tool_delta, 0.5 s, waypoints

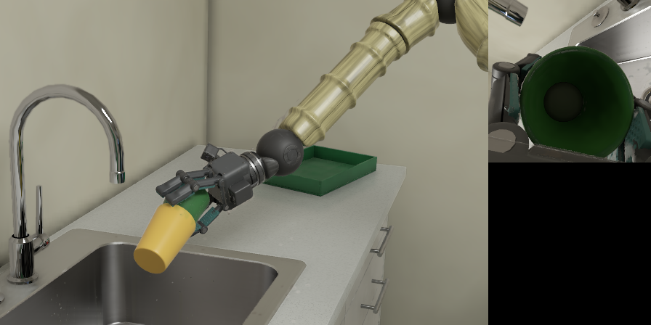R -106 451 1313, -79 34 -52, 13 91 40, 72. Camera 598, 1 26 96, 100 -3 0

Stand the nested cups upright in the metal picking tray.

R499502500474488481494
